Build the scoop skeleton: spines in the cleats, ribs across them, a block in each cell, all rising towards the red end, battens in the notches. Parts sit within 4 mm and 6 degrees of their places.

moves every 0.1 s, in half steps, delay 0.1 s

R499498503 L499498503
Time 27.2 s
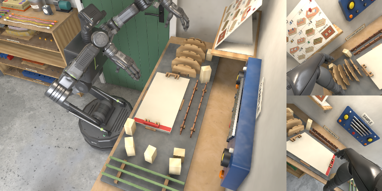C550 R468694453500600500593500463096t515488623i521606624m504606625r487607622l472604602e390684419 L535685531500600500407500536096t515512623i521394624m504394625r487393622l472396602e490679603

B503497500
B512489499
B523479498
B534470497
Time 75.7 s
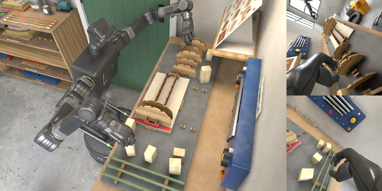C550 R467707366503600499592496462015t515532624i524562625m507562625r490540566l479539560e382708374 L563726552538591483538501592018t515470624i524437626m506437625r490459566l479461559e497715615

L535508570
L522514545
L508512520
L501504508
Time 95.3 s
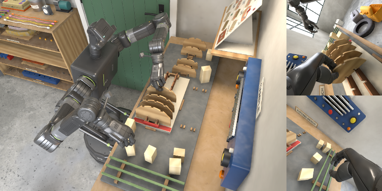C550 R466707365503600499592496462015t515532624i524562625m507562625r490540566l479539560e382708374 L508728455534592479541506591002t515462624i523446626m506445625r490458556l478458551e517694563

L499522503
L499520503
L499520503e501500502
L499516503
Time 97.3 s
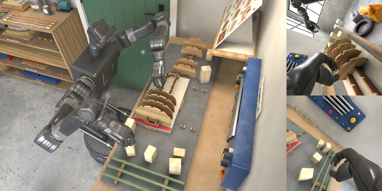C550 R466707365503600499592496462015t515532624i524562625m507562625r490540566l479539560e382708374 L511725460534591478541506591016t515468625i524438626m507438626r490460562l478460556e517694567

L553504606t500501500r500500502e484532590
L554506608502500499500r500500502e478532591
L553504606l500500502e474532586
L553504606e470532581
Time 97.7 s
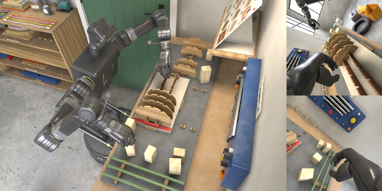C550 R467707366503600499592496462015t515532624i524562625m507562625r490540566l479539560e382708374 L521724479535591479540505591018t515469625i524437625m507437626r490460565l478460558e514700585

L555504605501498497500l501500501
L555504605
L553504606
L554506608504500499500
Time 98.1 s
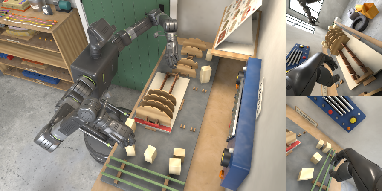C550 R466707366503600499592496462015t515532624i524562625m507562625r490540566l479539560e381708374 L533725500536591480540504592018t515470625i524437625m507437626r490460566l479460559e508707600

L556506607e466520548
L553504606e467514541
L553504606502498499500e469512536
L553504606e471514531
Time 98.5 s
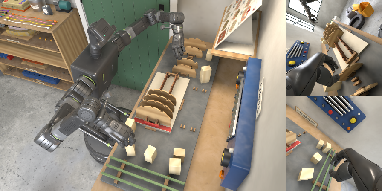C550 R467707366503600499592496462015t515532624i524562625m507562625r490540566l479539560e382708374 L544727520537591481540503592018t515470625i524437625m507437626r490460566l479460559e501712610

L555504605e477512524
L553504606502498499500e481508518
L552506604504498499500
L554504603
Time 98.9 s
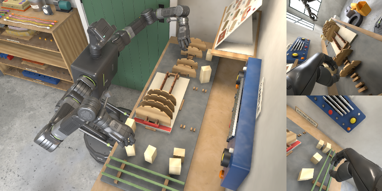C550 R467707366503600499592496462015t515532624i524562625m507562625r490540566l479539560e382708374 L555728541537591482539502592018t515470625i524437625m507437626r490460566l479460559e496714615

L554504603
L552504604501500497500
L552504602503498497500
L549504595
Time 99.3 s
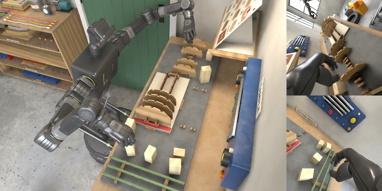C550 R467707366503600499592496462015t515532624i524562625m507562625r490540566l479539560e382708374 L566729561538591483539501592018t515470625i524437625m507437626r490460566l479460559e496715616

L535510572e513490488
L522516545
L509512522
hold
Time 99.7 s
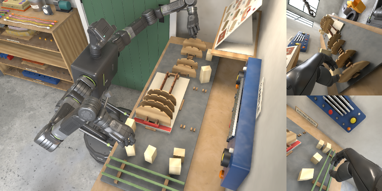C550 R467707366503600499592497462015t515532624i524562625m507562625r490540566l479539560e382708374 L574732576539591484538500592018t515470625i524437625m507437626r490460566l479460559e498714614

L498498501
hold
hold
hold
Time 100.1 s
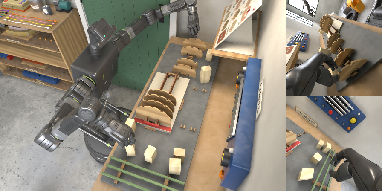C550 R467707366503600499592496462015t515532624i524562625m507562625r490540566l479539560e382708374 L575732577539591484538500593018t515470625i524437625m507437626r490460566l479460559e498714614

hold
L497496497
hold
hold
hold
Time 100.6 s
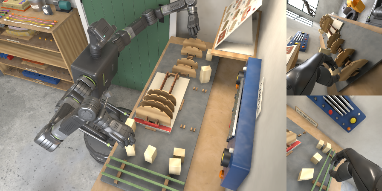C550 R467707366503600499592496462015t515532624i524562625m507562625r490540566l479539560e382708374 L574732576539591484538500593018t515470625i524437625m507437626r490460566l479460559e498714614

L498518501
L500538500t500497500i500502500m500503499
L501548502t500496499i500501500
L501542502t501492498i500503499m499505498r500500498l500500498
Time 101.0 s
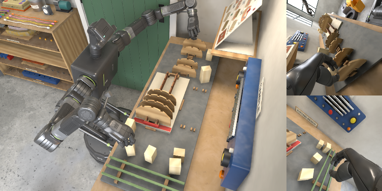C550 R467707366503600499592496462015t515532624i524562625m507562625r490540566l479539560e382708374 L575737576539591484538500593016t515468625i524438625m507438625r490460566l479460559e497715615

L498524501t500499500i501500500m499500500r500501500l500501500
Lt500497500i500502500m500501500r500500499
L496498500t500494498i499503499m500502499r500499498l500500498
Lt500499500i500503500m500502500r500500501l500500501
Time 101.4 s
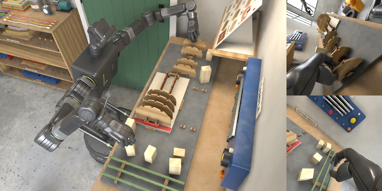C550 R467707366503600499592496462015t515532624i524562625m507562625r490540566l479539560e382708374 L575742576539591484538500593009t515464624i524440625m506440625r490460565l479461559e497717616

L498498501t499499501i500503501m500503501
Lt499505501m500498501
Li500504500
Lt500503500i500506500
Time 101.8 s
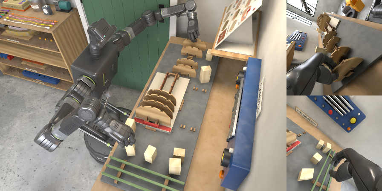C550 R467707366503600499592496462015t515532624i524562625m507562625r490540566l479539560e382708374 L575742576539591484538500593007t515464624i524443626m506441625r490460566l479461560e497717616

Li500506500
Lt501497500i500501499m500502500
Lt501492498i499502498m500504499r500499498l500499498
Lt501488497i498503498m500506498r500500497l501500497
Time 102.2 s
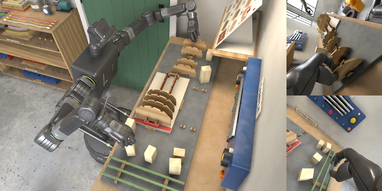C550 R467707366503600499592496462015t515532624i524562625m507562625r490540566l479539560e382708374 L575742576539591484538500593006t515464624i524446625m506442625r490460566l478461559e497717616

Li498505498r500500497l501499497
Li498507498m500503499r500500497l501499497
Li499509497m500503499r500500497
L498494501r500500497l500500498
L498478501t501491497m500503499r500500497l500500498
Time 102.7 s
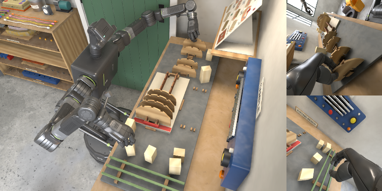C550 R467707366503600499592496462015t515532624i524562625m507562625r490540566l479539560e382708374 L575742576539591484538500593002t515462624i523446626m506444624r490460562l479460555e497717616

L498458501l500500498
L497442499r500499497l500499498
L496434495
L484426476
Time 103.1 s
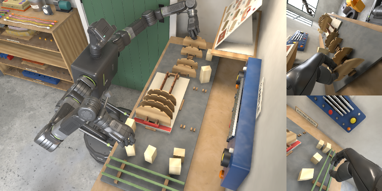C550 R467707366503600499592496462015t515532624i524562625m507562625r490540566l479539560e382708374 L575736576539591484538500593002t515463624i524447625m506445624r490460558l479460553e498716614

L472422451500502500500i498506498r500499499l500499498e503476492
L457430425e496478501
L450442412498500501500e496482501
L443458402r499499499e496492501
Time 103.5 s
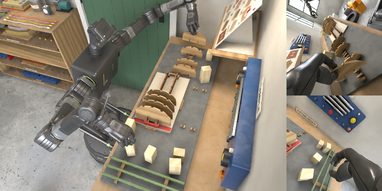C550 R467707366503600499592496462015t515532624i524562625m507562625r490540566l479539560e382708374 L570722568539591484539500592002t514463624i524447626m506444624r490458557l478458551e499711613

L442472398e498496501
L441484396498502501500e502500499
L440490395e506496493
L440492395e510492487
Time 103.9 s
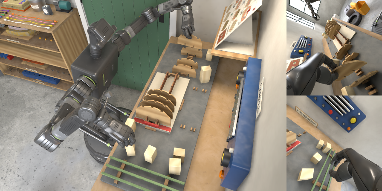C550 R467707366503600499592497462015t515532624i524562625m507562625r490540566l479539560e382708374 L559716548539591484538500592002t514463624i524447626m506444624r490458556l478458550e498710613

L440492395498502501500e513490484
L441494396e517488478
L441494396496502501500e521486472
L439498397e523482467
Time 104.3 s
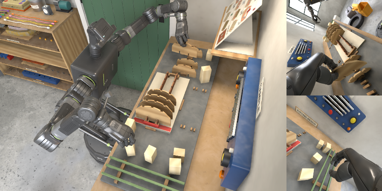C550 R467707366503600499592496462015t515532624i524562625m507562625r490540566l479539560e382708374 L547715527538591483539501592002t514463624i524447626m506444624r490458556l478458550e501708609

L439500397t502491497m499504498r500499500e526480462
L439506397498500501500e529480454
L441510396e531482449
L441514396e531478442
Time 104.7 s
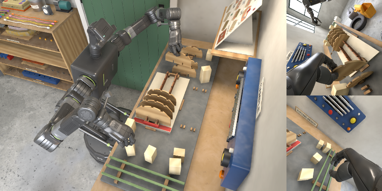C550 R466707366503600499592496462015t515532624i524562625m507562625r490540566l479539560e382708374 L536715507537591482540502592002t514463624i524447626m506444624r490457556l478458550e506704602

L442514398496502500500e529476437
L442514398e526472431
L442516398e527476427
L443512400498500501500e523472422
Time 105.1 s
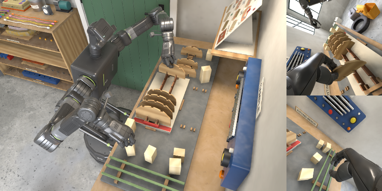C550 R466707366503600499592497462015t515532624i524562625m507562625r490540566l479539560e382708374 L524719486537591480540503592002t514463624i524447626m506444624r490457556l478458550e512699589

L446516409e518474422
L463522435498500501500
L477528464
L489524489
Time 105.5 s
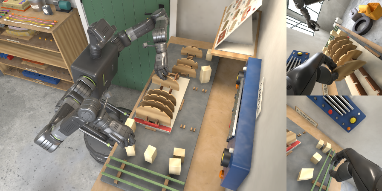C550 R466707365503600499592496462015t515532624i524562625m507562625r490540566l479539560e382708374 L514722468537591480540504592002t514463624i524447626m506444624r490457556l478458550e515694575

hold
L499500503
hold
hold
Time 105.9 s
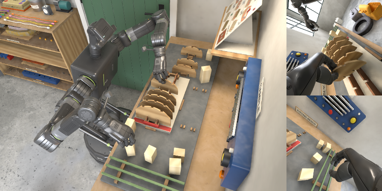C550 R467707366503600499592496462015t515532624i524562625m507562625r490540566l479539560e382708374 L513725466536591480540505591002t514463624i524447626m506444624r490457556l478458550e516695573

hold
hold
L500498506
hold
hold
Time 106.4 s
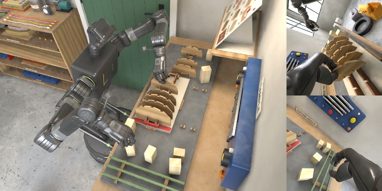C550 R466707365503600499592496462015t515532624i524562625m507562625r490540566l479539560e381708374 L513725466536591480540505591002t514463624i524447626m506444624r490457556l478458550e516695573

hold
L499498503496490501500
L498498501493482503500
L498502501494484502500
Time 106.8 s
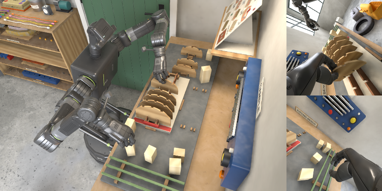C550 R466707365503600499592496462015t515532624i524562625m507562625r490540566l479539560e381708374 L513726467536591480537506593002t514463624i524447626m506444624r490457556l478458550e516695574

L498508501
L499516503500498500500
L499522503
L500524504
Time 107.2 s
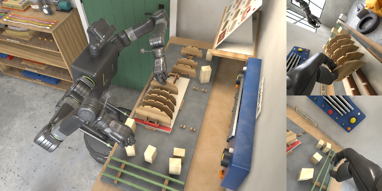C550 R466707365503600499592496462015t515532624i524562625m507562625r490540566l479539560e381708374 L513728466537591480532508595002t514463624i524447626m506444624r490457556l478458550e516695574

L499524503e500502500
L497522503e501504504
L499522503e503508501
L499520503
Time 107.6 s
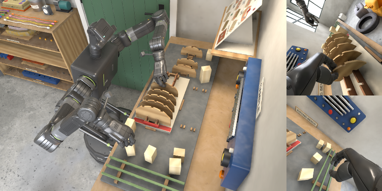C550 R467707365503600499592496462015t515532624i524562625m507562625r490540566l479539560e382708374 L513733466537591480532508595002t514463624i524447626m506444624r490457556l478458550e516696575

L499522503
L499514503
L499510503
Li499505498m500505497
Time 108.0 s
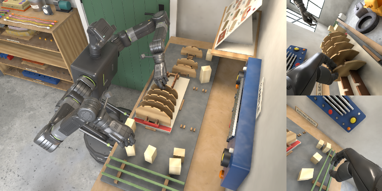C550 R467707365503600499592497462015t515532624i524562625m507562625r490540566l479539560e381708374 L513737466537591480532508595002t514463624i524447626m506445624r490457556l478458550e516698575

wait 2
Lt501495499i499503499m500502499
L499496503t500499500i499500500m500500501
Lt500501500i500499500m500499500
L499494503t500501500i500498500m500498500
L499494503t500502500i500498500m500498500
L499490503t500503500i500497500m500497500
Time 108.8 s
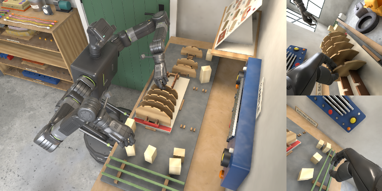C550 R466707366503600499592496462015t515532624i524562625m507562625r490540566l479539560e381708374 L513737466537591480532508595005t514464624i524445626m506443624r490457556l478458550e517699575

L499472503t500504500i500495500m500497500r500501501l500501501
L500450506t501501500i500495500m500499500r500500503l501503503
L517442527t501502500i500494500m500497501r500502506l500501504
L536448552502502499500t501502500m500497501r500501503l500501503e485494543
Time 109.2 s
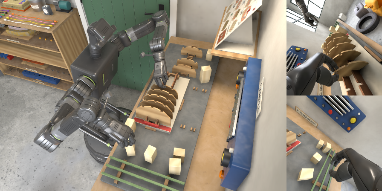C550 R466707365503600499592496462015t515532624i524562625m507562625r490540566l479539560e381708374 L513732467537591480532508595013t514468624i523440626m506440624r490458557l478459552e516697575

L555472577504504499500r500503504l501501505
L564496591504504499500r500502504l501501504
L572514598504504499500l501500504
L572516598506504498500r500500502l500500502
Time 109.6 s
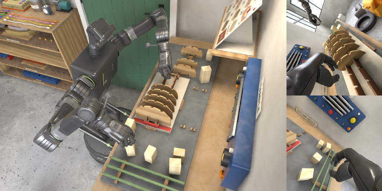C550 R466707366503600499592496462015t515532624i524562625m507562625r490540566l479539560e381708374 L522726479537591481534506594018t515469624i524436626m506437625r490460563l479461557e513699586

L571514597505504496500r500499501e475532562
L568516595505504496500r500499501e474526554
L567514592506504498500e474524549
L563512587506504498500
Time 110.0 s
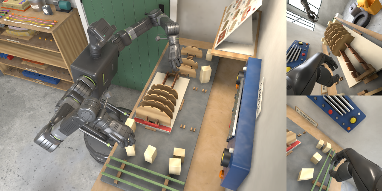C550 R466707366503600499592496462015t515532624i524562625m507562625r490540566l479539560e382708374 L539730500538591483537502593018t515469624i524436626m506437625r490460566l479461559e507708601

L546518568
L530522544
L513516521
hold
